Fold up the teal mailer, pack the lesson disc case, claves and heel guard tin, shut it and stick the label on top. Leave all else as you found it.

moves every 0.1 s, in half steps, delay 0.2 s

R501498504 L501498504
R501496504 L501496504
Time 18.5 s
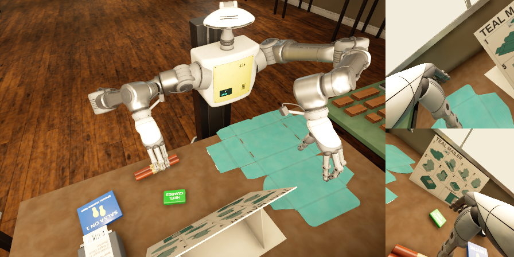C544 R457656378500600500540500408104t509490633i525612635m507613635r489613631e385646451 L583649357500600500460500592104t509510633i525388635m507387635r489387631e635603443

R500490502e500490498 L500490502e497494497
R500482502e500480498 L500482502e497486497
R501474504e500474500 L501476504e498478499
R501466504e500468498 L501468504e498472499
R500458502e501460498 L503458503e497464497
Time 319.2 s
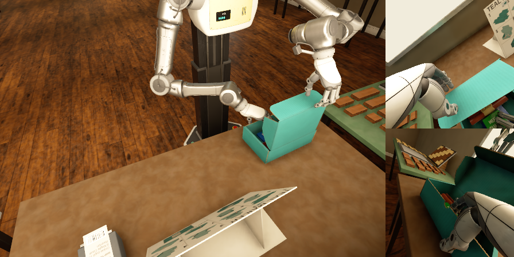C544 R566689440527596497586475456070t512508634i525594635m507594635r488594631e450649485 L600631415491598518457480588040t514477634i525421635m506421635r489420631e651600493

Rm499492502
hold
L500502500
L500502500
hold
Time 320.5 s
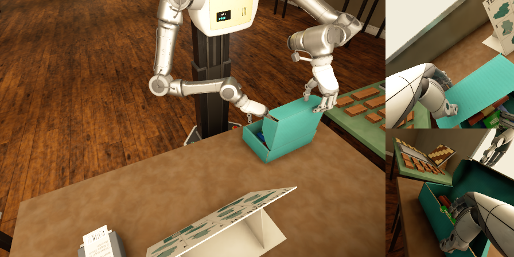C544 R563679439523597498586478455066t512508634i525594635m506587637r488594631e447647480 L600639416491598519458479588041t514478634i525421635m506421635r489420631e651603495

R404454486495490505500 L489512523491500496500
R399462483496490507500 L486512528486500493500t500499500
R402462484496490507500 L484514535481500490500
R400462485495490505500 L480520546474500488500
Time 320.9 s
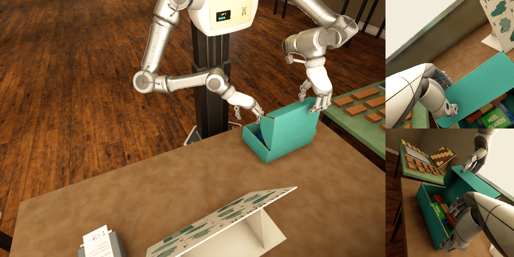C544 R544668435520598496590480461070t512508634i525594635m507593636r488594631e429635474 L598642420494599513457486589040t514478634i525421635m506421635r489420631e651607499

R406464485495490505500 L478524553470500487500e503534540
R440476492 L476528553468500485500
L477532551468500485500
R500500500500498502500 L481538548465500484500m500501500
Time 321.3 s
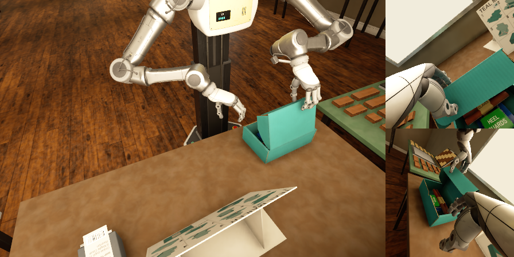C544 R526661432517598494593482467070t512508634i525594635m507594636r488594631e413622472 L594645428503600495457505590041t514477634i525421635m506420635r489420631e652612505

R502500501 L482542545465500484500m500502500
L482546543465500484500i499502501e487540542
L483544539468500485500e488534536
L490528525479502491500i499502500
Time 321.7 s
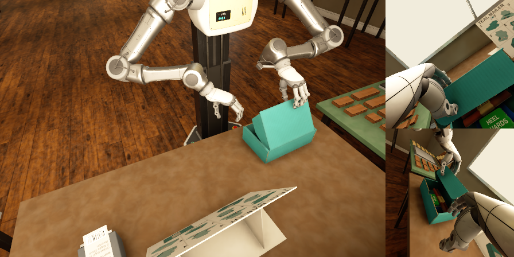C544 R525661432516598494593483468070t512508634i525594635m507594636r488594631e411618470 L590653437516593468459536584041t514478634i525421635m506421635r489420631e649623516

L496514511
Li500502499
L500502502500500500500
Lt500498499m501502500
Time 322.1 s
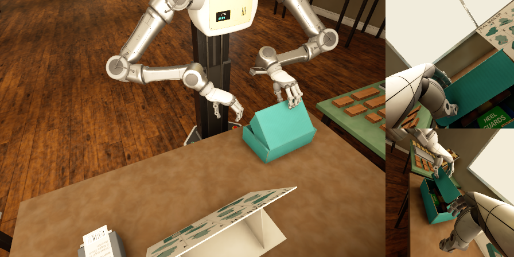C544 R525661432516598494593483468070t512508634i525594635m507594636r488594631e411618470 L588657439520589459462546580041t514478634i524421636m506421635r489420631e648626519

Lt500497499
hold
Li501502499m500502500
R503500503
Lt501497500
Lt500498500i500501500r500501500
Lt500494499i499502500r500505500
